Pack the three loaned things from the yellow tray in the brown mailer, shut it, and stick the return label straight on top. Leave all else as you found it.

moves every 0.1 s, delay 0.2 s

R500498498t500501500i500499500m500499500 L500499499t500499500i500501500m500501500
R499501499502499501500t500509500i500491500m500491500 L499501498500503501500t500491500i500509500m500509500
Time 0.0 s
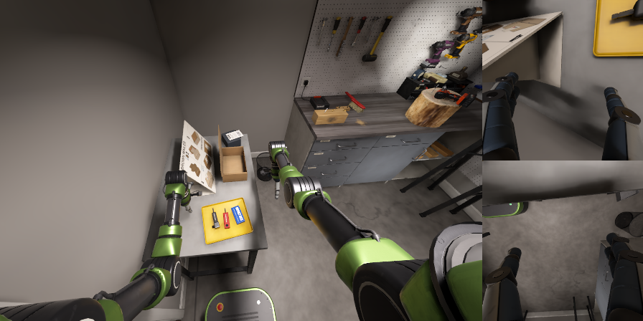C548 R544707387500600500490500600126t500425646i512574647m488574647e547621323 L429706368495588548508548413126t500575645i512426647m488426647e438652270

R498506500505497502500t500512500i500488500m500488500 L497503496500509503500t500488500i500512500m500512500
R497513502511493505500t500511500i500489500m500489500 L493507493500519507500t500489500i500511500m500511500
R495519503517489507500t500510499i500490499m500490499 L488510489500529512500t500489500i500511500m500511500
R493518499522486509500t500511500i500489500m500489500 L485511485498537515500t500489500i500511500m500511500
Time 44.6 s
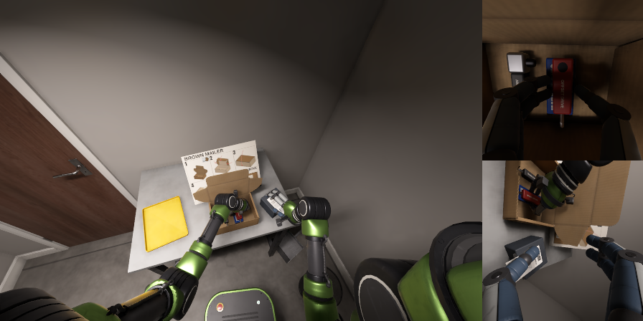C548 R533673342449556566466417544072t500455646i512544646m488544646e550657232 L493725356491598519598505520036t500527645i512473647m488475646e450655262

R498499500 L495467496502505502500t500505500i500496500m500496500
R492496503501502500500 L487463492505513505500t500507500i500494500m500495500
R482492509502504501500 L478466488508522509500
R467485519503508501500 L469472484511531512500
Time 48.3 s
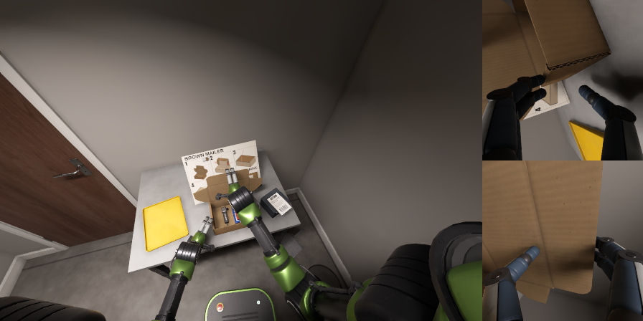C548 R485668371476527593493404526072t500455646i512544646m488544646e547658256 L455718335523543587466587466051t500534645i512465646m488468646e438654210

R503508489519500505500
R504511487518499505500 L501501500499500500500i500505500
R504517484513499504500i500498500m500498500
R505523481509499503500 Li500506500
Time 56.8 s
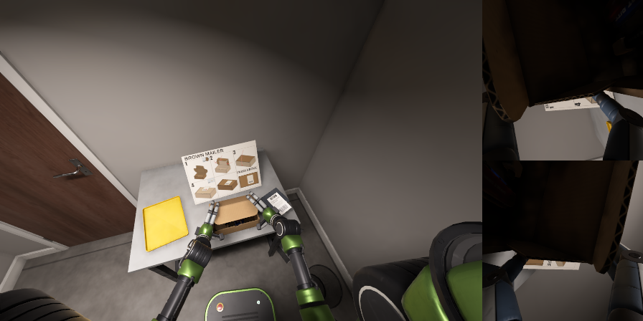C548 R513694356436511576470405489091t500444645i512552647m488552647e554656228 L464695344517510598468595496083t500550645i512449646m488451647e432654211

Li500504500
Li500504500
Rt500501500 Li500504500
hold
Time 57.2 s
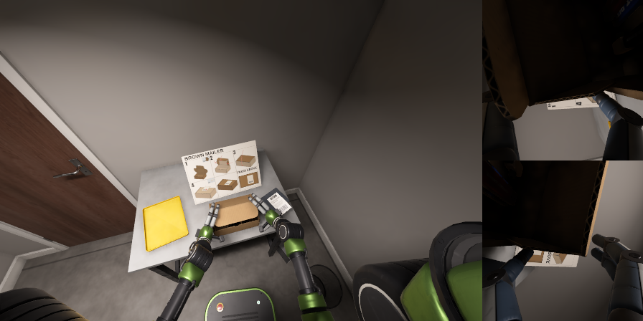C548 R515693354436510576471405488090t500446645i512552647m488552647e554655225 L464696343516506598467595499082t500550646i512450646m488451647e431653210

hold
R504497493499502500500t500509500i500492500m500492500 L498499501498502501500t500499499m500502500
R507494486497504500500t500513500i500488500m500488500 L497498502497504504500t500494499i500506500m500506500
R509491477495506500500t500512500i500488500m500488500 L495497503495507507500t500488499i500511500m500510500
R509489470493508500500t500504500i500497500m500498500 L495496502493510509500t500483499i500515500m500513499
R504491466492509501500t500514498i500490499m500490499 L495497500492511510500t500490500i500510500m500507500
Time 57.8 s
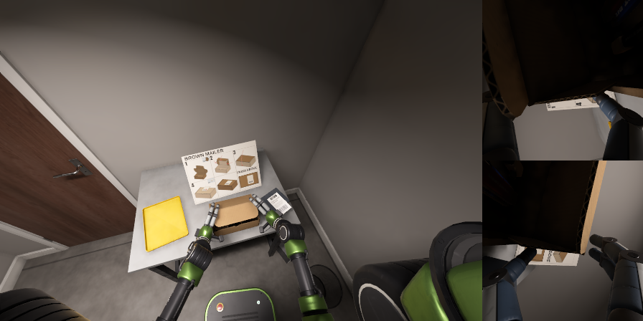C548 R516693352437511577471405490076t500453645i512546647m488546647e554654223 L464696343518509598466594498080t500549645i512451646m488453647e432653210

R498494466491510503500t500504500i500497500m500497500 L496499497491511511500t500491499i500512499m500508499
R490500468490510504500t500514498i500489499m500488499 L496501496491511512500t500499500i500507500m500502500
R483505470490509505500t500496501i500501500m500501500 L496502496491511512500t500504500i500503500m500498500
R478511472489509506500 L497502497491511511500t500510501i500496501m500491501
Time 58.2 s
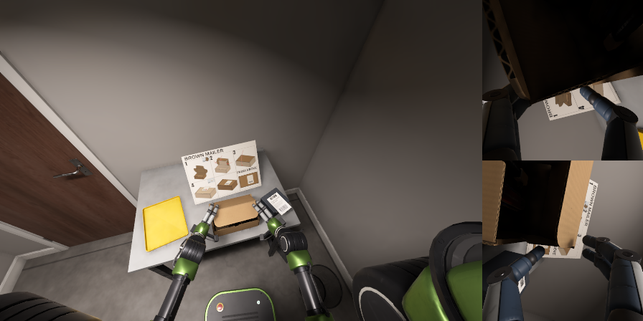C548 R518690340447519583472404504055t500465645i512537646m488537646e560649211 L462695344530522593453588494054t500534644i512461646m488466646e435653210

R475517475489510507500 L497502497492511511500t500506501i500499501m500495501
R474524479489510507500 L498502497492511511500t500505500i500499500m500495500
R475528483489508506500 L498502497493509510500t500502500m500498500
R481527490490506503500t500499500 L499502497495506507500i500501500
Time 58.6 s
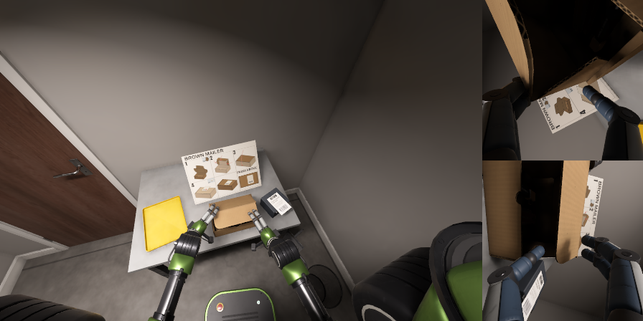C548 R510694331455526585480404519058t500462646i512537646m488537646e573648212 L461696342538536585441580493066t500541645i512457647m488460647e437654211

R489523497491503501500 L500502497
R495519502492501498500 L500503497499502501500i500502500
R498516504492500497500 L501503497i500503500
R498514506492500496500 L501503497
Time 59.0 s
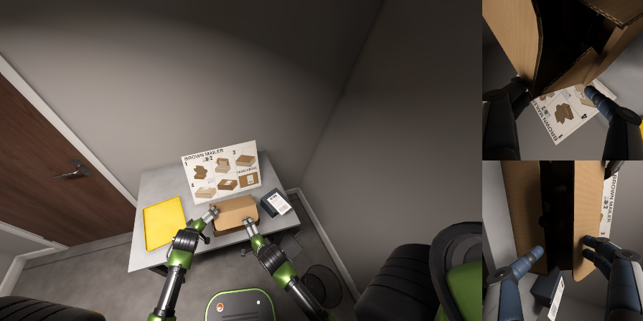C548 R505703327460534585485406530060t500461646i512538646m488538646e575650217 L461697341540543581434575492068t500543645i512456647m488458647e438654212

R498512507491500496500 L501504497i500503500
R498511508491500496500m500497500 L501504497i500503500
R498510506492500496500 L501505497i500503500
R499510504494500497500 L501506496
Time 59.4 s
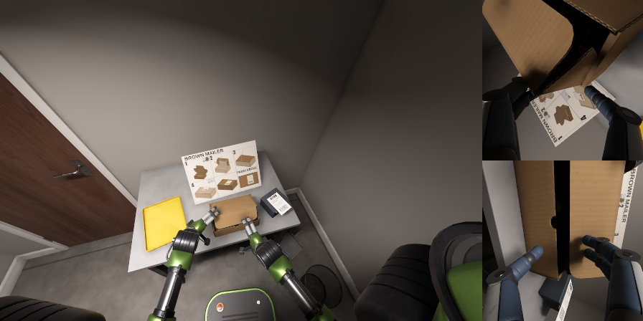C548 R504708329461543582482410539061t500461646i512538646m488540646e571652222 L461698341541544580434575493068t500543645i512457647m488458647e438654212

R499510500495500498500m500497501 L501507495i500503500
R500510499 L501508494
R500510498498500499500m500499501 L501509494
R501511497 L501510495
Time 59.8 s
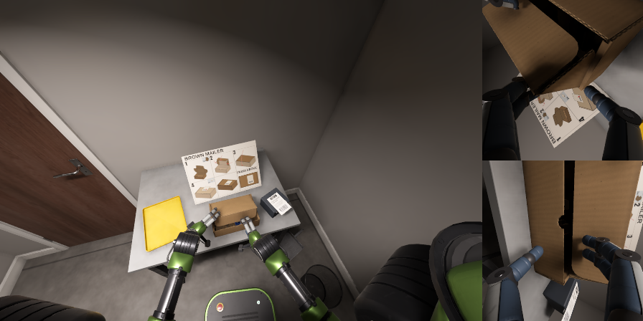C548 R504712331463551578478414546059t500461646i512538646m488537646e568653225 L462700339541544580434575493068t500543645i512457647m488458647e437654211

R501511496m500501500 L501510495i500504500
R501510497 L501509496
R501508498499500500500m500502500 L501507496
Rm500503500
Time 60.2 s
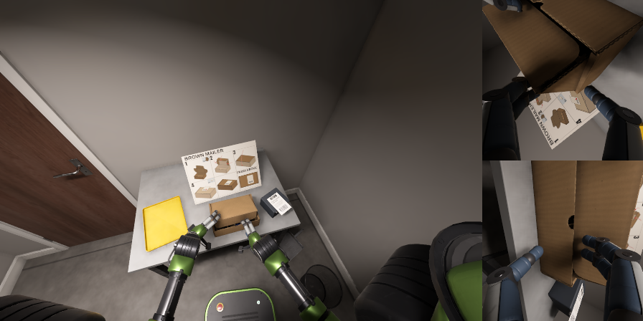C548 R504716329464552577478415547058t500461646i512538646m488535647e568654225 L462704337541544580434575493068t500543645i512457647m488458647e437654210

L500502499
R500500500m500504500
hold
Rm500504501 Li500505500
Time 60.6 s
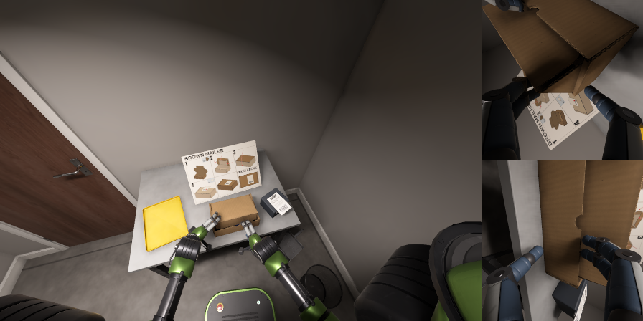C548 R504718329464553577478415548059t500461646i512538646m488536646e568654225 L462705337541544580434575493068t500543645i512457647m488458647e437653209

Rm500505501
hold
Rt500502500i500499500m500501500
R501497497500499500500t500510500i500490500m500490500
R505493494t500512500i500488500m500488500
R516486494499497501500t500512500i500488500m500488500 L500501499
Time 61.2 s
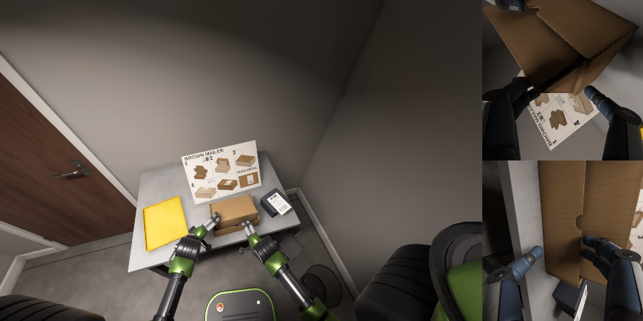C548 R504718329464553577478415548058t500462646i512537646m488536647e568654225 L462705337541544580434575493068t500543645i512457647m488458647e437653209

R528478498499496502500t500512500i500488500m500488500 L500503499500500501500i500505499
R541474507498494504500t500512500i500488500m500489500 L500506498
R548474517499492505500t500505498i500497499m500496499 L501509498
R554478526500491507500t500502500i500499500m500498500 L501510498501500501500
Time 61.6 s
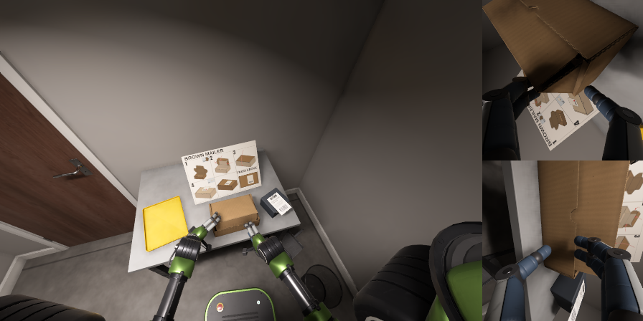C548 R509713327461553575477415548031t500475646i512524646m488523647e568652220 L462705336541544580434575493068t500543645i512458647m488458647e437653209

R559483531503491508500t500503499i500498499m500497499 L500512498
R565489530507493509500t500514495i500489497m500489496 L500513498i500504500
R571494523514494510500t500502500i500497500m500497500 L500513498
R575497513520496511500t500503500i500498500m500497500 L501512498
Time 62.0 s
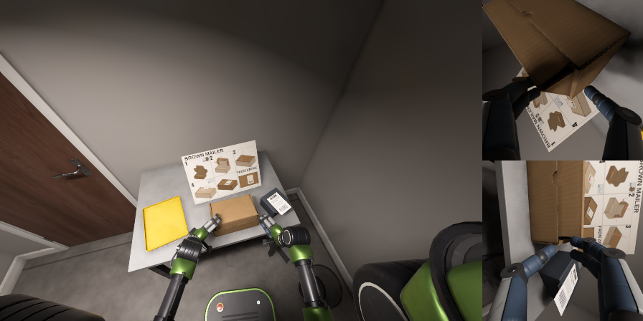C548 R530705336448548570480413545017t500483645i512518646m488517646e548654222 L463709336541543580434575493067t500543645i512458646m488458647e436653210

R575499503524498511500t500494503i500504502m500504502 L501511498
R569500497525501509500t500502500i500498500m500498500 L501510499i500504501
R555500494522502507500t500497501i500500501m500502501 L500510499
R539500494517502504500 L500509500
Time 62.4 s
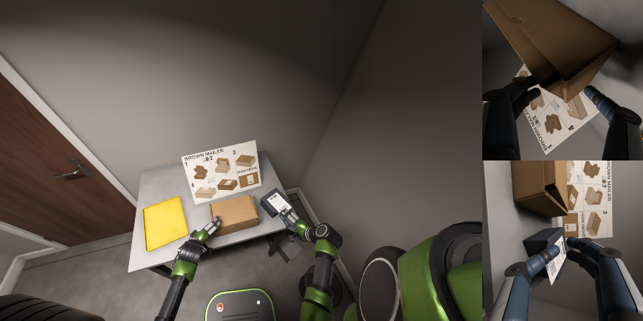C548 R552703341439527575490404527010t500487644i512515646m488513646e541656231 L463713335541543580434575493067t500543645i512459646m488458647e436653209

R521500496 L500509500
L500509500i500503500
R501500499501500500500 L500507500
L499505499i500502500
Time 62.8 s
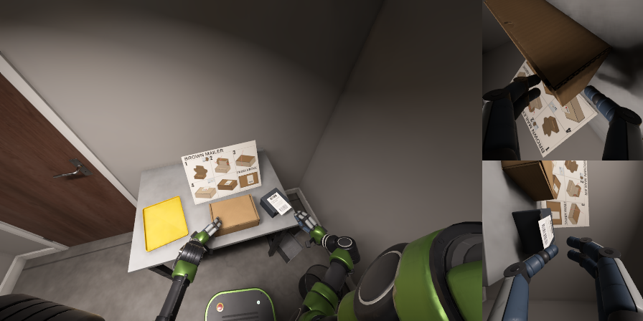C548 R567703340439506579497400505013t500484645i512515646m488514646e541657239 L463716335541544580434574493067t500543645i512459647m488458647e436654210

hold
R500500500
hold
hold
